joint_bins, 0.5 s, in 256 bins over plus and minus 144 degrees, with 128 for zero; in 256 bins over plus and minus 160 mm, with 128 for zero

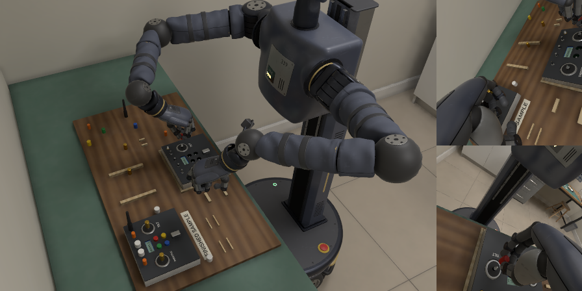R joints 83 24 -89 87 123 -96 -100, 421 -57 96, -5 1 -100, -97 26 5, 2, tips 14 39 124, 24 59 126, 6 52 124, -10 42 56, -22 42 51. L joints 131 66 -137 129 79 -40 29, 455 214 138, 0 0 -100, -81 59 0, 15, tips 17 -25 106, 17 -68 108, 6 -44 74, -10 -40 66, -21 -39 60. Torso joints 632. Base. Camera 765 894 1018, -32 -64 -69, -90 44 1

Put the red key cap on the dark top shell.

126 123 127 124 126 131 129 0 128 128 128 128 128 128 128 128 128 128 128 128 128 128 128 128 128 128 128 127 128 128 40 128 128 128 128 128 128 128 128 128 128 128 128 128 128 128 130 128 128 128
